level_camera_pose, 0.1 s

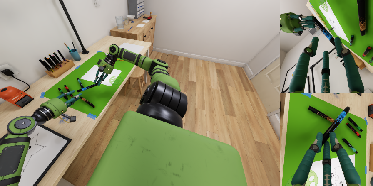R -276 433 437, -57 66 -48, -65 -72 -23, 18. L -358 418 319, 27 35 90, -22 93 -29, 40. Camera 551, 0 78 63, 100 0 0
R431608359443566452435428477018 L411604330527535590478593471040

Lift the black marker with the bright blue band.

R433607358448566446437427472000 L411604330527534590478593471040
